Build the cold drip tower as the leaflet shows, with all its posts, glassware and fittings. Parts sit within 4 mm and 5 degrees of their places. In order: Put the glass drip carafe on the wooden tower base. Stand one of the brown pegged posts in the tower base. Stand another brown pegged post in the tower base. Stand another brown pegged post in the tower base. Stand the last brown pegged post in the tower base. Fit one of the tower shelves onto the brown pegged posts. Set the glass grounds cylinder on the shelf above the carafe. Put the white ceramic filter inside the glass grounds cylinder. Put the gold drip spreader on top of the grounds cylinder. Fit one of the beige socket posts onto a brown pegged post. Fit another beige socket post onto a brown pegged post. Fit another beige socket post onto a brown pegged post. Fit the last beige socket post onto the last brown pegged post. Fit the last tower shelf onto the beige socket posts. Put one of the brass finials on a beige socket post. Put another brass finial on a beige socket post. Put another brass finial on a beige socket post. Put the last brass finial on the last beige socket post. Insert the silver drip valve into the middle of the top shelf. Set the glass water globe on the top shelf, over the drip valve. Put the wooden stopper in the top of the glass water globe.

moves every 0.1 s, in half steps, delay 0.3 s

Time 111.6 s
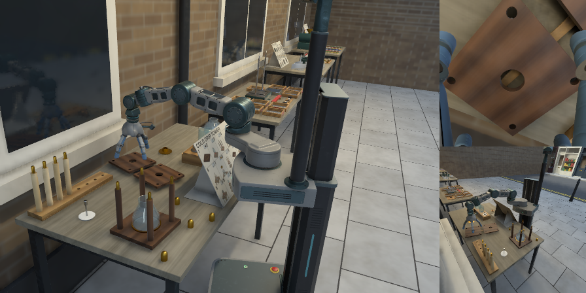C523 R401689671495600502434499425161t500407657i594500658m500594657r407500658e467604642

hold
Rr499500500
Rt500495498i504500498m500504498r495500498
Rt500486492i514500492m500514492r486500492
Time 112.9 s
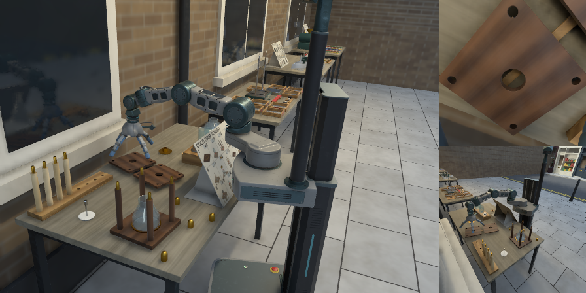C523 R401689671495600503434499425161t500380640i620500640m500621640r379500640e467603642

R498522500t500511508i489500508m500489508r511500508
R500528500i492500505m500491505r508500505
R500536500t500505502i492500504m500491504r508500504
R498540502t500501501i498500502m500497502r503500502
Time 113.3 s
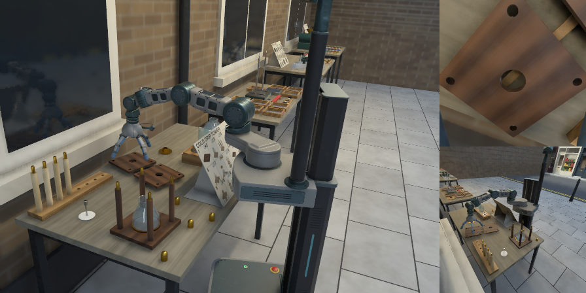C523 R400691671495600503434499425161t500394650i607500649m500608649r392500649e467605642

R498538502i500500501
R498532500t500499500i501500500
R500524500
R500516500
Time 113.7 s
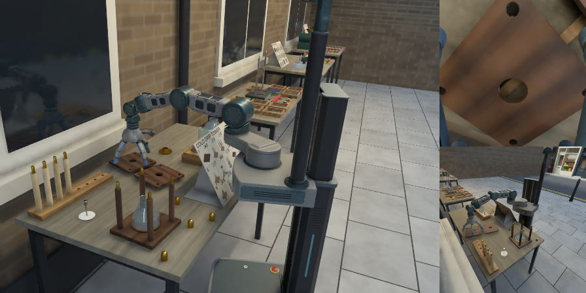C523 R400699672495600502434499425161t500397653i602500653m500602652r398500652e465610642

R500508500
R500502500
hold
Rt500514505i485500505m500487505r513500505
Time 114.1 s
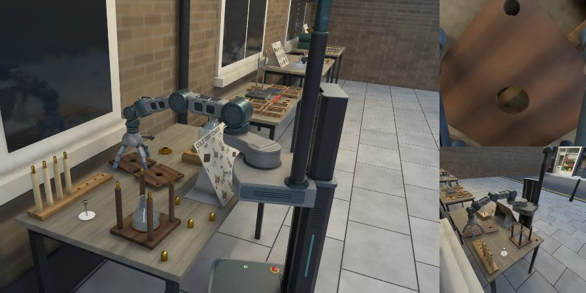C523 R400703672495600502434499425161t500397653i602500653m500603652r397500652e465613642

hold
Ri489500504r511500504
Rm500493503
Rt500511504i485500505m500484506r515500505
Rt500517505i474500507m500474507r525500507
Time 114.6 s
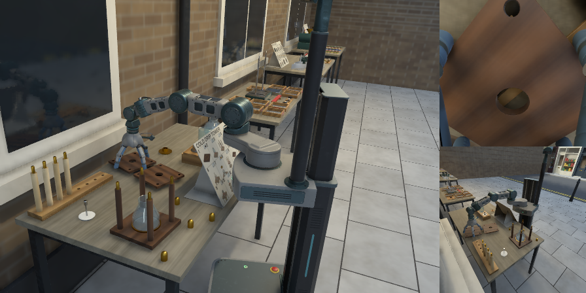C523 R400703672495600503434499425161t500407656i594500656m500595656r406500656e465613642

Rt500522506i467500508m500467508r532500508
Ri468500507r531500507
Rm500468507
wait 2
R500486500
R500464498
R505436490500498500500r527500506
R508418479500496498500t500513502i480500502m500478502r515500501e521442494
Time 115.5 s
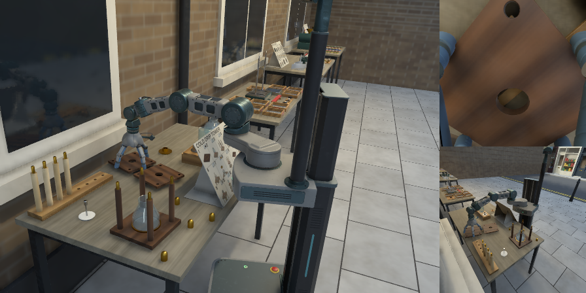C523 R400703672495600503434499425161t500408656i593500656m500594656r407500657e465612642

R514410457500496498500t500507499i489500499m500488499r510500499e527430484
R519416441498496498500t500487496i522500495m500521495r479500495
R516448457i525500495m500525495r475500495
Rt500487497
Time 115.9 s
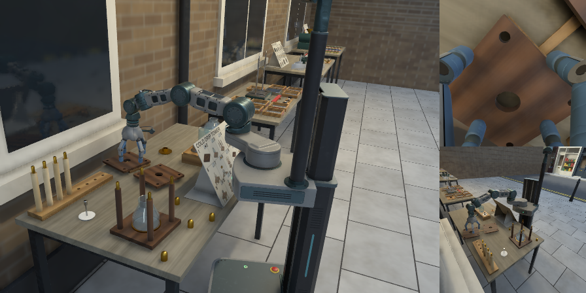C523 R401689669494600503435499424113t500430662i561500663m500561663r439500663e469599640

hold
R498502500
hold
R502502500t500492500i509500500m500509500r491500500
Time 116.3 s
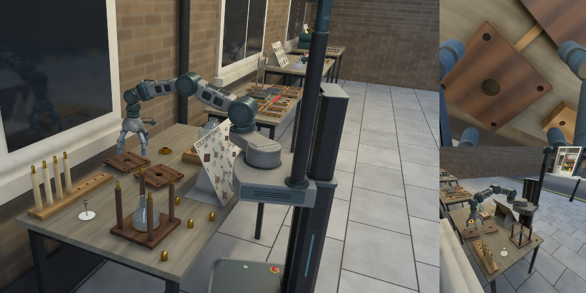C523 R403680662495600503436499423148t500416658i583500658m500583658r417500658e472593638

R508508499498500496500t500482494i518500494m500518494r482500494
R513516493495500492500
R519530486489500487500t500491496
R525540484487502483500i504500498m500504498
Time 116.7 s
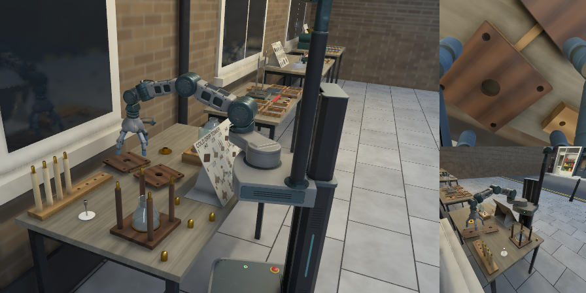C523 R404680662496600502436499423161t500410657i589500658m500590657r410500658e472593639

R530544482486502481500
R526540482485502483500m500501500
R519536488489500487500
R513532493493500491500
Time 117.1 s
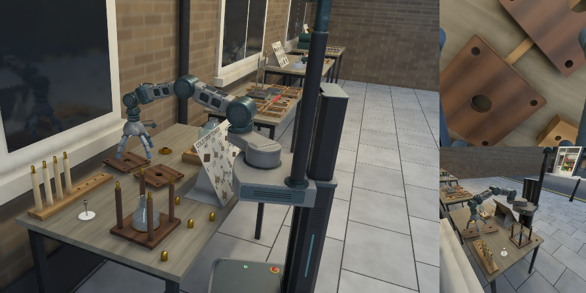C523 R408687659506600495436500423161t500397652i602500652m500602652r398500652e468599640

R506530497
R504528500
R502524500
R504520500
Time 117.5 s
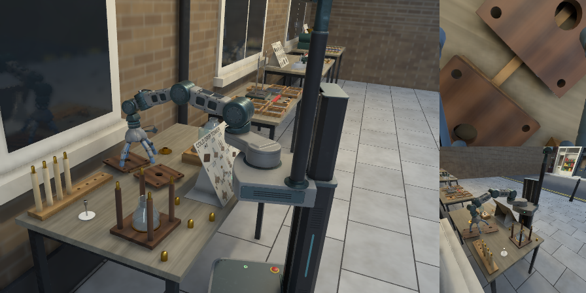C523 R412694656514598488436500424161t500397652i602500652m500603652r398500652e466605641

R512510503
R523502508
R531498511
R533500509
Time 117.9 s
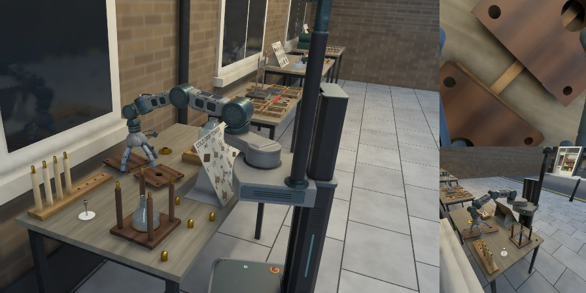C523 R413699656515598488436500424161t500397652i602500652m500603652r398500652e466606641

R533500509
R533500509e525486512
R531498509
R526496506
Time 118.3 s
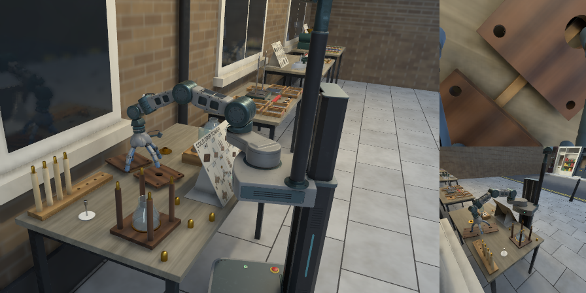C523 R419699658514598488436500424161t500397652i602500652m500603652r398500652e470601644

R512488503
R500480500r500500501
R492472501
R486474505502500502500
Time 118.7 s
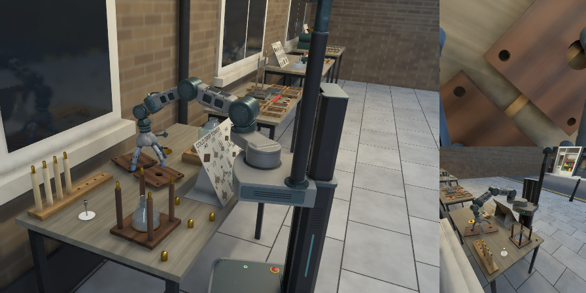C523 R425699659514598488436500423161t500397652i602500652m500603652r397500652e474598645

R475482516506500504500
R464488527507500509500
R448490540509500513500
R442490545513500515500
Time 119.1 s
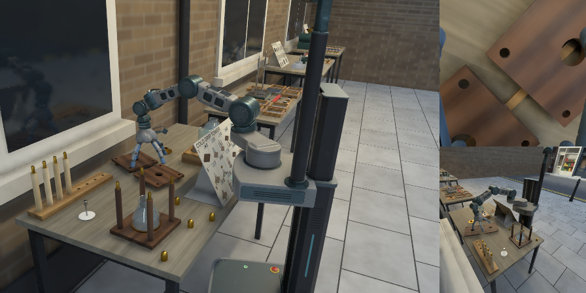C523 R423694660513598489436500424161t500397652i602500652m500603652r397500653e474597645

R440488547513500515500
R446490542511500513500
R459494533509500511500
R474496520507500507500
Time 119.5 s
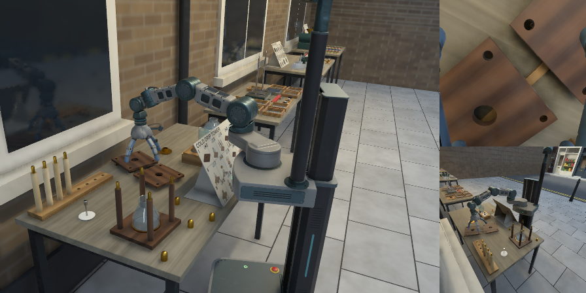C523 R412691669505600496436500424161t500397652i602500652m500603652r397500653e470601645

R487498509
hold
hold
hold
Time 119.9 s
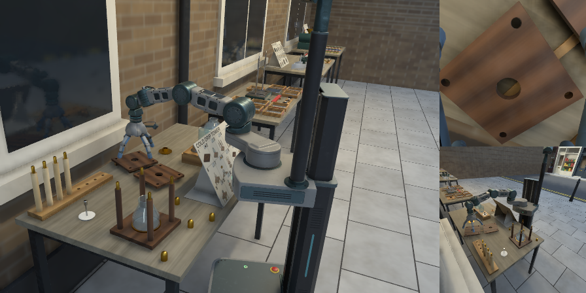C523 R404690675499600501436500423161t500397652i602500652m500603652r397500653e468605644

R500512500500504502500
R498528500500506502500
R496548502500510500500
R494558501500514500500
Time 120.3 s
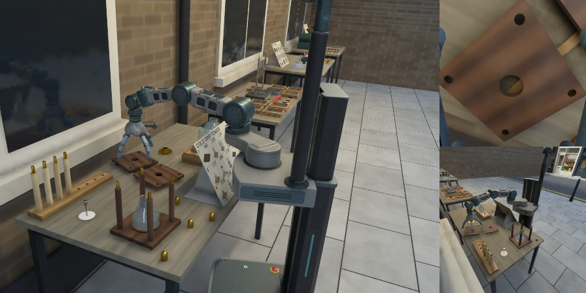C523 R404690675498600501436500424161t500397652i602500652m500603652r397500653e468605644

R496554502500512500500
R498538502
R500520502
hold
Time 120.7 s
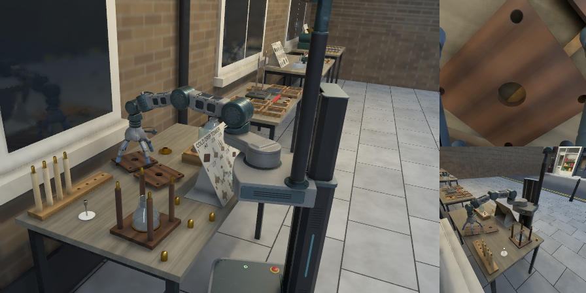C523 R403700675498600501430499429161t500397652i602500652m500603652r397500653e465613644

hold
Rt500507504i496500503m500495503r510500505
Rt500513506i490500506m500489506r516500505
Rt500513504i490500505m500489505r515500504
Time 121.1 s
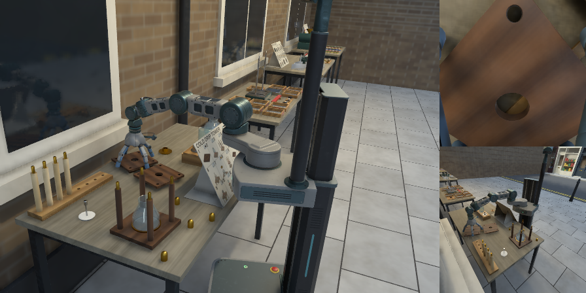C523 R403704676498600501429499430161t500397652i602500652m500603652r397500653e465615644

Rt500510502i489500503m500502499r499500500
Rt500505502i496500502m500495502r509500504
Rt500510504i487500505m500483506r521500507
Rt500516505i477500507m500471509r533500508
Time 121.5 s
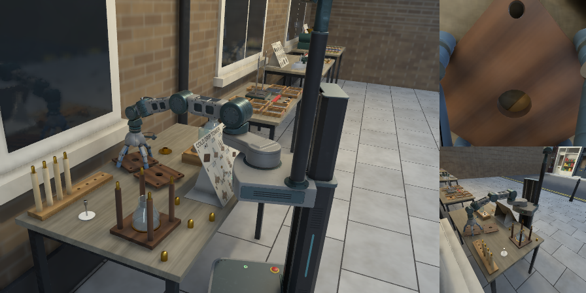C523 R403704676498600501429499430161t500408656i596500655m500599654r405500655e465615644

Rt500518505i474501507m500471508
Ri475501507m500472508r531501507
Ri476501507r531501507
Ri476501507r531501507
Ri476501507r531501507
Ri476501507r531501507
Ri476502507r531502507
R500492498i476502507r531502507e506500501
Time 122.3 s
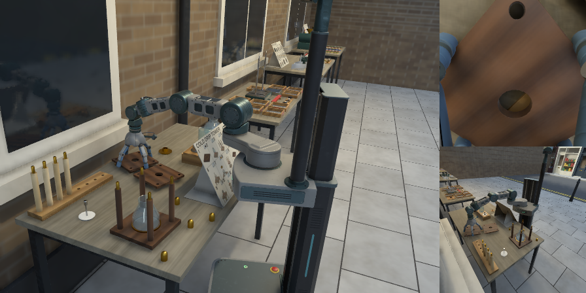C523 R403704676498600501429499430161t500409657i595500656m500597655r407500657e465615644

R500476498i476502507r531502507
R502448494i476502507r531502507
R507420483500498500500i476502507r531502507
R515406465500494500500i476502507r531502507
R522406448500494500500i476502507m499472508r531503507
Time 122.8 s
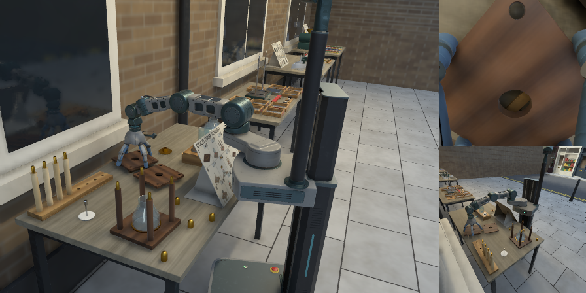C523 R403699675498600501429499430161t500409657i595500656m500597655r407500657e466611644

R528414434498494500500i476503507m499472508r531503507
R530420424498494498500i476503507m499472508r531503507
R531426416498494498500i476503507m499472508r531503507e541432465
R528432410498492498500i476503507m499472508r531503507e541440461
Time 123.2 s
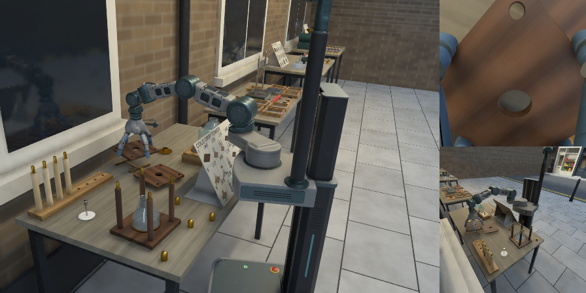C523 R407680665497600502431499427161t500409657i595500656m500597655r407500657e473592641

R528438408498492500500i476503507m499472508r531503507e539444461
R526442406500492500500i476503507m499472508r531503507e536448457
R526444404500492498500i476504507m499471508r531504507e534456457
R524446402498492498500i476504507m499471508r531504507
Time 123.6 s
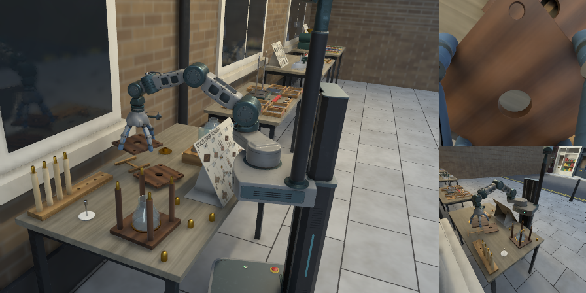C523 R413666647497600501435499424161t500409657i595500656m500597655r407500657e482578633

R524448402498494498500i476504507m499472508r531504507
R524450402498494498500i476504507m499472508r531504507
R524452400498492498500i476504507m499471508r531504507
R524454400500492498500i476504507m499471508r531504507
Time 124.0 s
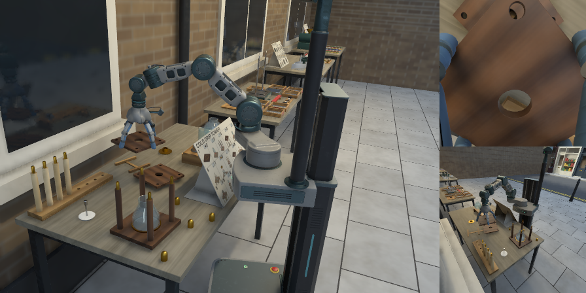C523 R419655627497600501439499421161t500409657i595500656m500597655r407500657e489569624

R524454400500492500500i476504507m499471508r531504507
R525456398498492500500i476505507m499471508r531505507
R525460398498492500500t500516505i476505507m499471508r531505507
R525464396500494498500i477505507m499471508r531505507
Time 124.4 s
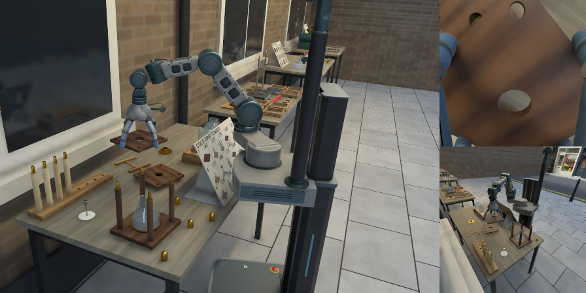C523 R424646606497600501443500418161t500409657i595500656m500597655r407500657e495563615

R525468394500494498500i477505507m499471508r531505507e505496460
R525472394500494500500i477505507m499471508r531505507e505498460
R527480396498494500500i477505507m499471509r531505507e501498462
R529486392498492500500i477505507m499471509r531505507e499500460
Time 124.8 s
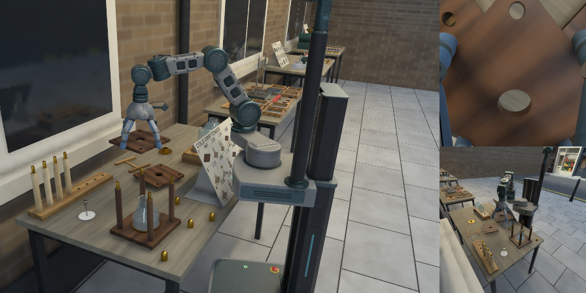C523 R429638584498600501447500415161t500409658i595500656m500597655r407500657e498559607

R529498392i477505507m499471509r531505507
R529508394500494500500i477505507m499471508r531505507
R527520396500494500500i477505507m499471508r530505507
R526534400500494500500i477505507m499471508r530505507
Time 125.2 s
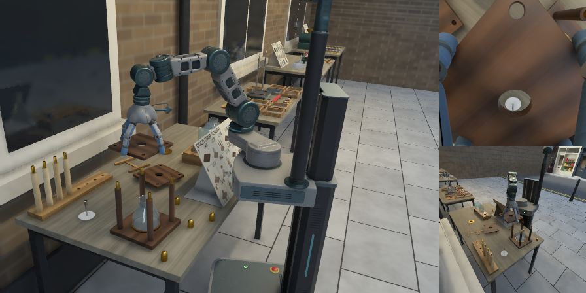C523 R435635562497600501451499413161t500409658i595500656m500597655r407500657e498560598

R521548419498496500500i477505507m499472508r531505507
R514556447498496500500i477505507m499472508r531505507
R508554475i477505507m499472508r530506507
R505542490i477506507m499471508r530506507
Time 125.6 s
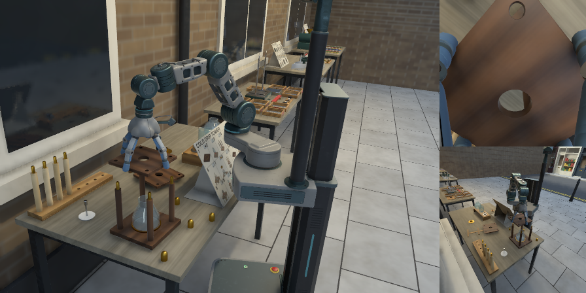C523 R440642541497600501454500411161t500409658i595500656m500597655r407500657e495562587

R500526498t500515505i477506507m499471508r531506507
Ri477506507m499471508r531506507
Ri477506507m499471508r531506507
Rt500515504i477506507m499471508r531506507
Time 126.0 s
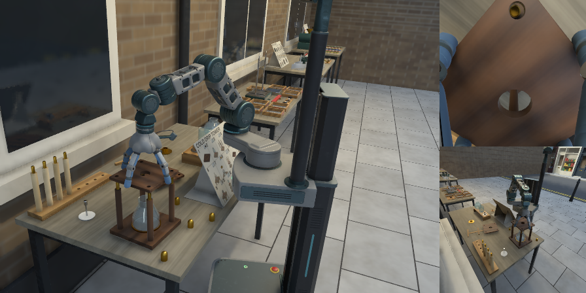C523 R441652538497600501455499411161t500409658i595500656m500597655r407500657e493565584

Ri477506507m499471508r531506507
Ri477506507m499471508r531506507
R502500502i477506506m499471508r531506507
R502504504i477506506m499471508r531506507
Ri477506506m499471508r531506507
R500502502i477506507m499471508r531506507
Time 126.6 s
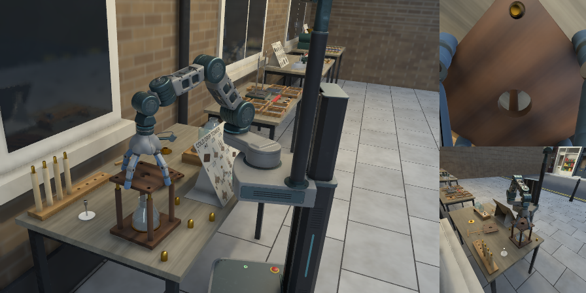C523 R441652538497600500455499411161t500409658i595500656m500597655r407500657e493565584

R500504500i477506507m499471508r531506507
R500508500i477506507m499471508r531506507
R500508500i477506507m499471508r531507507
R500508500i477506507m499471508r531507507
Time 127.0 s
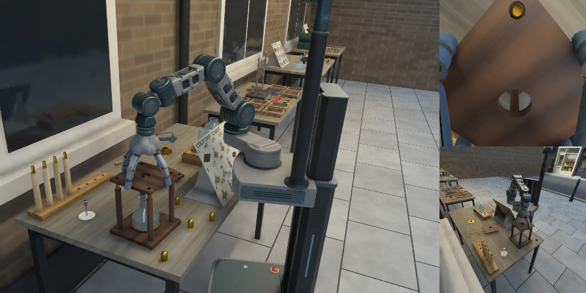C523 R441653538497600500455499411161t500409658i595500656m500597655r407500657e493565584

R500508500t500514504i477507507m499471508r531507507
R500510500i477507507m499471508r531507507
R500510500i477507507m499471508r531507507
R502510500i477507507m499471508r531507507
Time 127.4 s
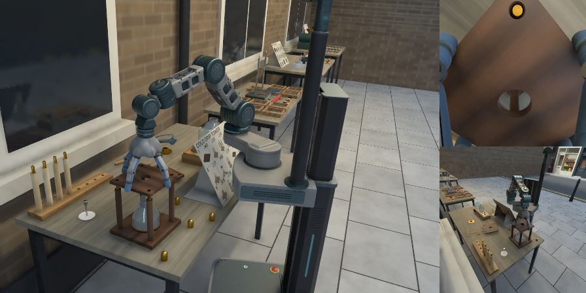C523 R441655538497600500455499411161t500409658i595500656m500597655r407500657e493565584

R502508500i477507507m499471508r531507507
R500508500i477507507m499470508r531507507
R500508502i477507507m499470508r531507507
R500510502i477507507m499471508r531507507
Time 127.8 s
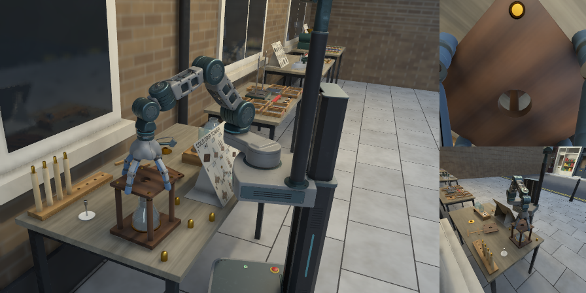C523 R441658538497600500455499411161t500409658i595500656m500597655r407500657e492566584

R500508500i477507507m499471508r531507507
R500508500i477507506m499471508r531507507
Ri477507506m499471508r531507507
Ri477507507m499471508r531507507
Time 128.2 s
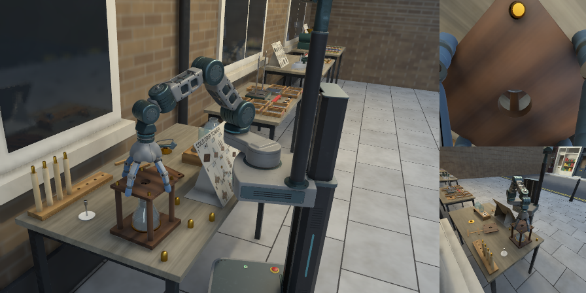C523 R441660538497600500455499411161t500409658i595500656m500597656r407500657e492567583

R500500500t500513504i478507507m499471508r531507507
Ri478507507m499471508r531507507
Ri477507507m499471508r531508507
Rt500507502i489504504m499486505r515504505
Rt500501500i500500499m500501500r499500500
Rt500498500i502500500m500502499r498500500
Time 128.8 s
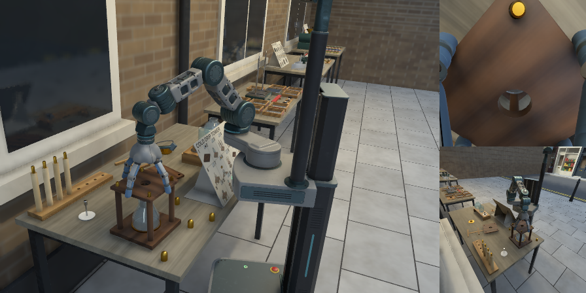C523 R441660538497600500455499411161t500408657i595500656m500597655r407500657e492567583

Rt500496499i504500499m500504498r497500499
Rt500491496i507500496m500507495r492500496
Ri505500497m500507495r493500496
Ri502500498m500501498r496500497
Rm500497502
hold
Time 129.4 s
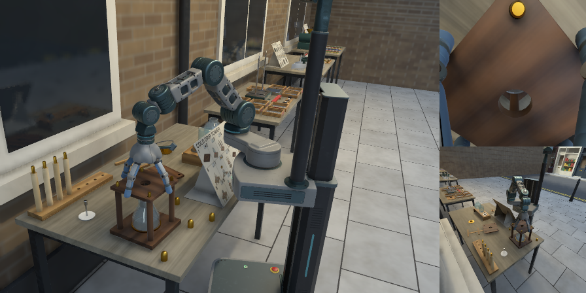C523 R441660538497600500455499411161t500401655i601500653m500603652r400500654e492567583

hold
R500484500i500500501e506500504
R500462500t500508504i495500503m500494503r504500503e507494507
R502432504t500514505i488500505m500488505r510500505e513480513
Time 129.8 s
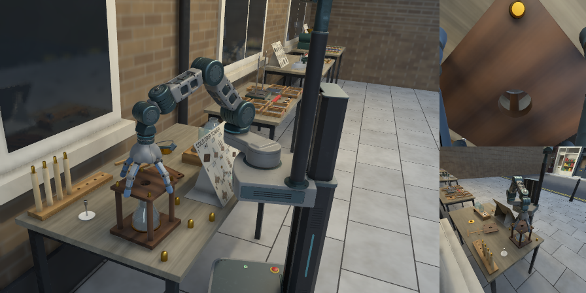C523 R441660538497600500455499411161t500398653i602500652m500602652r398500652e492567583

R503412510500502500500t500513503i487500504m500488504r511500504e518472520
R507410533500506498500t500512501i490500503r511500503e525470534
R511420559500508498500t500512500i486500501m500486501r513500501e532472547
R515436584500510498500t500512500i487500500m500487500r513500500
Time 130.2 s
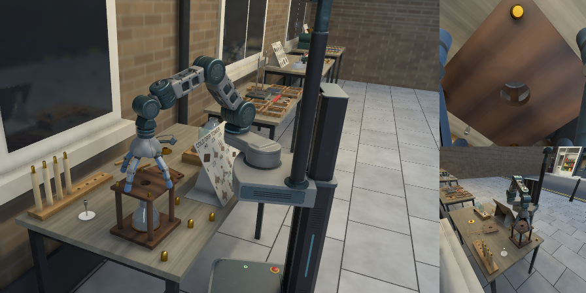C523 R441650539497600500455499411161t500409657i595500656m500594656r404500656e495563586

R520452598500512498500t500512500i489500500m500488500r512500500
R523468606500512498500t500512500i489500500m500489500r512500500
R523478608500512498500t500512500i488500500m500488500r512500500
R525488608500512498500t500512500i489500500m500489500r512500500
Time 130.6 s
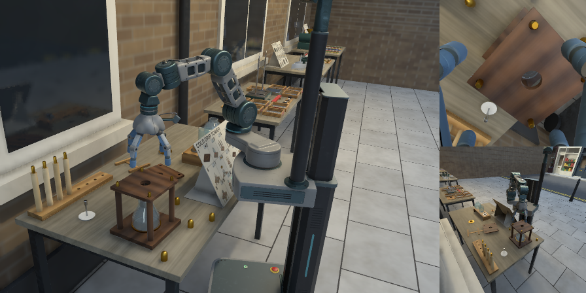C523 R444635552498600500449499414136t500424658i579500658m500579658r420500658e503557598

R525494608500512498500t500510500i489500500m500489500r512500500
R527500611502514498500t500505500i489500500m500489500r512500500
R527504611502514498500i497500500m500497500r503500500
R527510609500514498500t500508499i490500499m500490499r510500499
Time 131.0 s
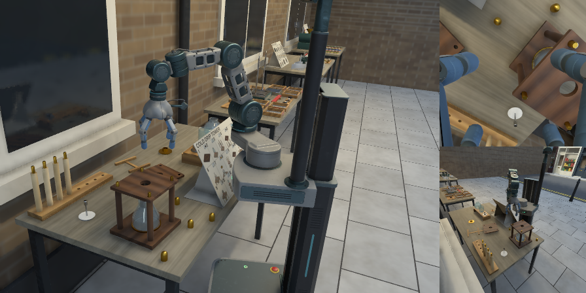C523 R449631575498600499442499419107t500440658i566500658m500566658r434500658e514553610

R527514609500514498500t500502500i497500500m500497500r503500500
R529516609500514498500t500508499i487500499m500487499r513500499
R529518607500514498500t500497500i500500501m500501500r499500500
R529520607502514498500i502500500m500502500
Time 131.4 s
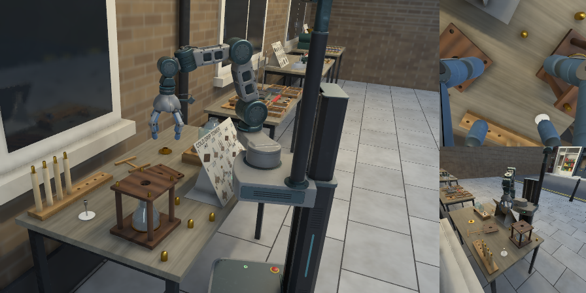C523 R455632598499600499434499425090t500447657i556500657m500556657r444500657e524551619

R529522607502514500500
R529524607502514500500
R531526607500514500500e520508526
R529526605500514500500e514512527
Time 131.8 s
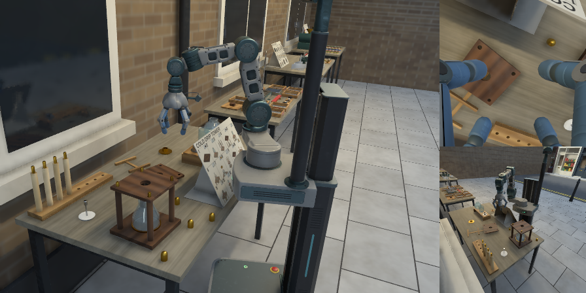C523 R461636621500600500427500432090t500446657i554500658m500554657r446500657e531550624

R529526605502514500500
R529528605502514500500
R529528605502512500500
R531528605502512500500
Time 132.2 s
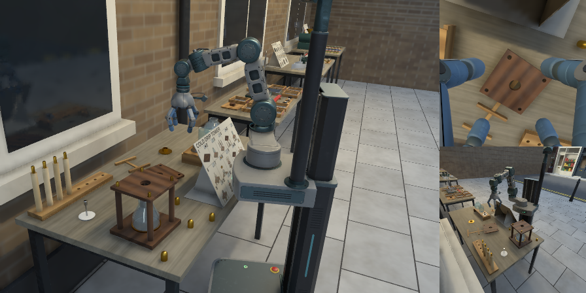C523 R467641643500600499421499439092t500445657i556500657m500555657r445500657e534552630

R531526605502512500500
R529526605500512500500
R531528605500512500500
R531528605502512500500e498528548
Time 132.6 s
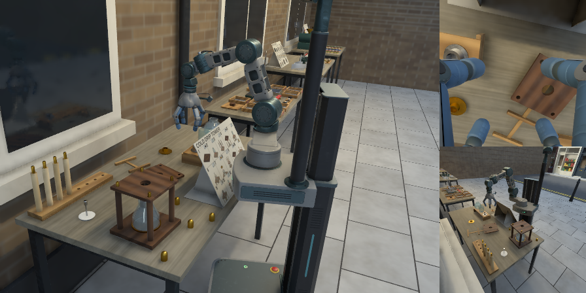C523 R474647665500600500415500447092t500445657i556500657m500555657r445500657e533555637

R532526603502510500500
R533526603502510500500
R533526603502510500500
R534526601502508500500
